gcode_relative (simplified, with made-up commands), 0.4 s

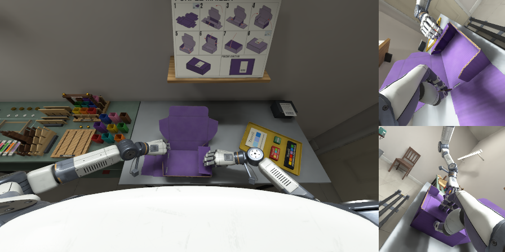R 306 -108 875, 3 52 -85, 3 85 52, 33, tips 15 23 124, 21 71 126, 4 71 125, -12 71 122, -28 74 109. L 388 145 863, 35 -7 -94, -8 99 -10, 0, tips 14 -36 124, 20 -48 125, 4 -54 125, -12 -58 121, -27 -49 110. Base. Head 0 57. Camera 119 0 1548, 54 0 -84, 0 -100 0

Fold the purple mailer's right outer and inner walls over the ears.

T1 G91 G1 X0.0 Y0.0 Z0.0 A0.0 B0.0 C0.0 S31.1
T2 G91 G1 X-5.4 Y-2.7 Z-4.4
